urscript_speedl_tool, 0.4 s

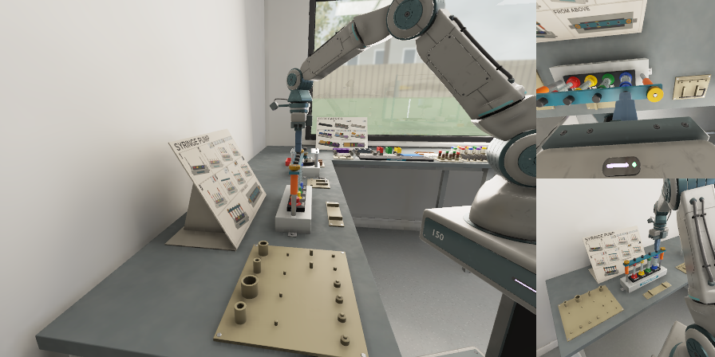R 105 134 892, 0 100 0, 16 0 99, 0. Camera 338, 0 26 96, 100 1 0

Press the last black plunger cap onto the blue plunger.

speedl(in_tool([0.000, -0.003, 0.027, 0.00, 0.00, 0.00]), a=5)
rq_move(255)
